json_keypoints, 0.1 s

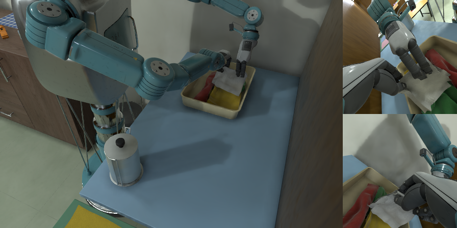R 485 192 931, 14 34 -93, 34 87 37, 0, tips 16 43 121, 20 58 124, 5 58 124. L 560 180 936, 5 3 -100, 6 100 4, 0, tips 16 -41 123, 21 -56 125, 4 -55 125. Base. Camera 519 -775 1582, -19 69 -70, 97 26 0
{"right": {"points": [468.3, 150.9, 1042.3, 481.2, 183.5, 927.1, 487.9, 200.9, 934.5], "thumb": [15.7, 43.1, 121.3], "index": [19.9, 58.0, 124.3], "middle": [4.7, 58.3, 124.2]}, "left": {"points": [553.1, 176.3, 1055.8, 560.1, 190.4, 936.4, 559.0, 170.4, 935.7], "thumb": [16.4, -41.1, 123.4], "index": [21.4, -55.8, 125.3], "middle": [3.6, -54.8, 124.5]}, "base": [0.0, 0.0, 0.000]}

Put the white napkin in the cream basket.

{"right": {"points": [466.2, 138.1, 1031.7, 479.0, 170.8, 916.5, 485.7, 188.1, 923.9], "thumb": [17.8, 61.0, 112.9], "index": [19.9, 43.1, 118.2], "middle": [4.3, 51.9, 121.0]}, "left": {"points": [550.8, 163.4, 1044.1, 557.8, 177.3, 924.7, 556.7, 157.4, 924.0], "thumb": [16.6, -51.0, 119.9], "index": [20.7, -47.5, 122.2], "middle": [3.9, -51.5, 122.9]}}
